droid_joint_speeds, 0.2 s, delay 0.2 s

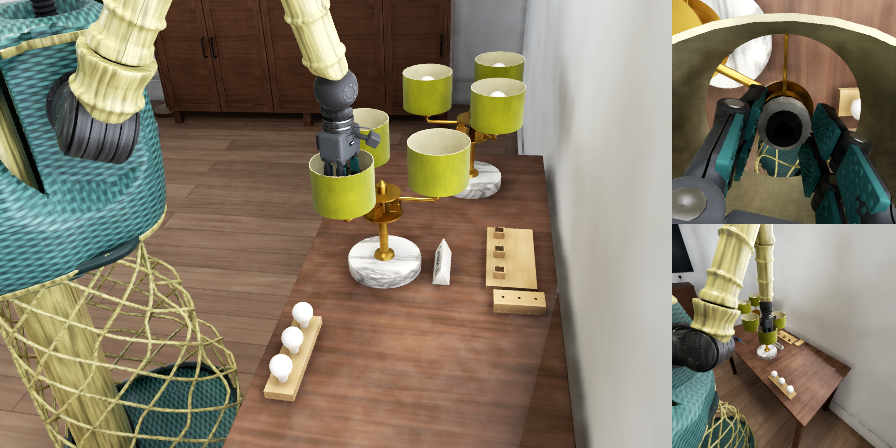R joints 154 13 -6 136 -28 -19 74, 507 -310 276, 0 0 -100, -85 -52 0, 39. Torso joints 688. Base. Camera 0 -1370 937, 35 77 -53, 89 -46 -7

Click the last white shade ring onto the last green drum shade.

[-0.07, -0.01, 0.00, -0.01, 0.00, 0.05, 0.00, 0.75, -0.002, 0.000, 0.000, 0.00]
